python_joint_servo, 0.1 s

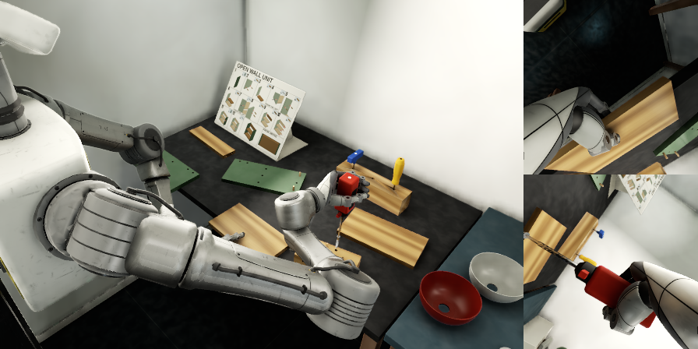R joints 46 49 -78 95 -35 -69 28, 743 -274 1025, 70 -71 -9, 71 70 1, 0, tips 17 39 129, 24 58 132, 6 47 129, -10 55 128. L joints 56 15 -125 86 -4 -78 -41, 556 25 757, 100 -2 -1, 1 0 100, 10, tips 16 -36 134, 24 -62 135, 6 -63 135, -11 -63 132. Torso joints 822. Base. Camera -51 -673 1736, 56 56 -61, 71 -71 0
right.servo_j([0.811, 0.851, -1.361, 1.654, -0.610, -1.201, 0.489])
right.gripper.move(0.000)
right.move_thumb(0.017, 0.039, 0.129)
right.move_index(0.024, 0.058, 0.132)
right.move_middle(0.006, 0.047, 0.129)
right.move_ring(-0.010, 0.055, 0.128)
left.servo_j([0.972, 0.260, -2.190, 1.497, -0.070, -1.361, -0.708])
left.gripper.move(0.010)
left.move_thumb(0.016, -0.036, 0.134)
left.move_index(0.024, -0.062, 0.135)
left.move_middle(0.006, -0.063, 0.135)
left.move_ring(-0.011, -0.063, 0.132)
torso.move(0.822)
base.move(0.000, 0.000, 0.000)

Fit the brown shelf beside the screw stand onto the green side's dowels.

right.servo_j([0.811, 0.852, -1.360, 1.658, -0.605, -1.200, 0.488])
right.move_thumb(0.007, 0.059, 0.123)
right.move_index(0.022, 0.047, 0.128)
right.move_middle(0.006, 0.046, 0.128)
right.move_ring(-0.010, 0.053, 0.127)
left.servo_j([0.973, 0.255, -2.208, 1.505, -0.078, -1.378, -0.692])
left.gripper.move(0.000)
left.move_thumb(0.020, -0.070, 0.118)
left.move_index(0.022, -0.040, 0.126)
left.move_middle(0.006, -0.052, 0.130)
left.move_ring(-0.011, -0.057, 0.129)
